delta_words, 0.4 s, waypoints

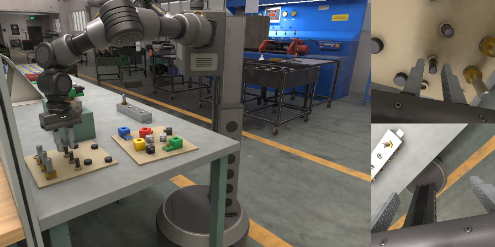R -254 90 1479, 0 100 0, -13 0 99, 110. L -393 358 786, 0 100 0, -69 0 -72, 27. Base. Camera 1253, 0 33 94, 100 0 0

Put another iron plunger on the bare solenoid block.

R right 0 L down 3 away 1 tipaway 0 B500500500
